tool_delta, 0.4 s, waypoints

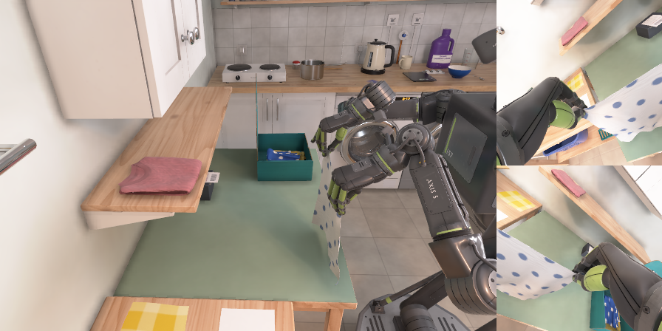R 226 490 899, -17 98 1, -98 -17 6, 0, tips 15 43 124, 22 51 126, 4 48 126, -12 46 122, -28 85 110. L 206 494 641, -17 98 -1, 98 17 -4, 0, tips 14 -42 122, 22 -48 125, 5 -45 124, -13 -47 121, -28 -49 109. Base. Camera 1625, -1 51 86, 100 3 0

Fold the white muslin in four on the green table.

R500501498500501499500t506536478i496477488m500489494r500501500l500502500 L500500498499500500500t506470483i496522488m500509494r500500500l500500500 B500500500
